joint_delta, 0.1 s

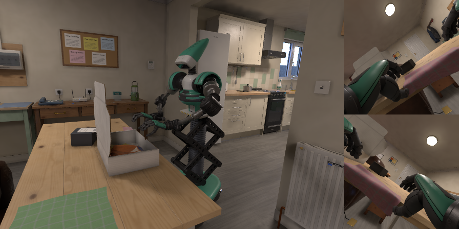R joints 27 48 -69 121 -59 -61 98, 481 -81 828, 78 11 -62, 61 8 79, 59, tips 15 10 124, 21 84 126, 4 84 125, -12 84 122, -28 85 109. L joints 73 54 -117 122 -49 -76 119, 490 122 826, 78 -11 -62, -62 9 -78, 42, tips 15 -18 124, 21 -75 126, 4 -75 125, -13 -76 122, -28 -77 109. Torso joints 219. Base. Camera 911 1266 1205, -47 -86 -21, -88 47 3

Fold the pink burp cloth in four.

R489489491488466492514499t500500500i500500500m500500501r500500500l500500500 L506531493525490518497499t500501500i500500500m500499500r500500500l500501500
